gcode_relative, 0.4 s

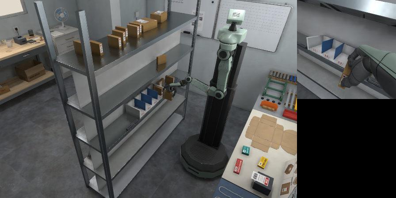R 202 -447 136, 40 -14 -91, 15 -97 21, 62, tips 10 14 150, 27 50 77, 5 140 148, -13 45 71. Base. Camera 1878 478 1440, -66 -47 -58, -59 81 1

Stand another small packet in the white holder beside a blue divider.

G91 G1 X-5.2 Y-18.6 Z-12.2 A-0.2 B0.0 C-1.7 S46.9
